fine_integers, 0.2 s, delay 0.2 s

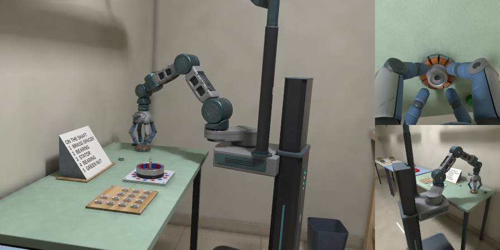R 592 87 56, 0 0 -100, 79 -61 0, 52, tips 0 -35 157, 35 0 158, 0 35 158, -35 0 158. Base. Camera -429 1643 456, 43 -89 -16, -89 -45 5
59209,8674,5554,28147,13887,36,5172,0,-3548,15743,3530,0,15758,0,3524,15772,-3536,0,15778,0,0,0

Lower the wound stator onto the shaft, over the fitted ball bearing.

59080,8645,3971,28141,13880,54,5348,0,-3623,15740,3665,0,15750,0,3660,15764,-3672,0,15771,-3,0,-2
